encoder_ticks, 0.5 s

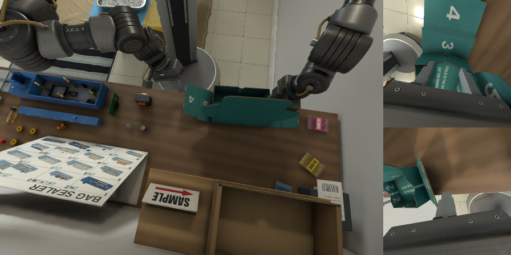R joints 86 30 -98 127 -63 -30 26, 459 -92 852, 32 35 -88, -36 -82 -45, 0. L joints 94 24 -108 72 -71 15 28, 611 221 852, -3 -13 -99, 93 -36 2, 59. Torso joints 683. Base. Camera 781 -104 1456, -26 3 -97, 23 97 -3
3021,2385,928,3494,1326,1709,2348,0,3119,2324,823,2866,1237,2219,2363,59,683,0,0,2048

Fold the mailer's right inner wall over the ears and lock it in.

2981,2382,921,3467,1360,1669,2178,0,3110,2316,815,2847,1238,2228,2353,59,682,0,0,2048
